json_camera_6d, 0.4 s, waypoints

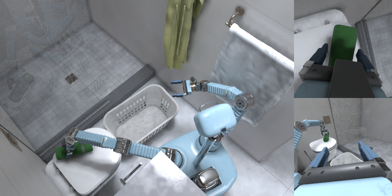R 184 -63 1797, -100 9 2, -7 -89 44, 94. L -551 353 1754, -41 55 73, -29 -83 47, 94. Camera 2301, 0 -49 -87
{"right": {"position": [0.184, -0.063, 1.797], "rotation": [-0.064, -0.438, -0.897, -0.074, -0.894, 0.442], "gripper": 0.094}, "left": {"position": [-0.551, 0.353, 1.754], "rotation": [-0.867, 0.021, -0.499, -0.290, -0.834, 0.469], "gripper": 0.094}}

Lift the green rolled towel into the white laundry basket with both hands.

{"right": {"position": [0.184, -0.063, 1.797], "rotation": [-0.062, -0.438, -0.897, -0.075, -0.894, 0.441], "gripper": 0.094}, "left": {"position": [-0.566, 0.374, 1.782], "rotation": [-0.864, 0.019, -0.502, -0.290, -0.835, 0.468], "gripper": 0.094}}
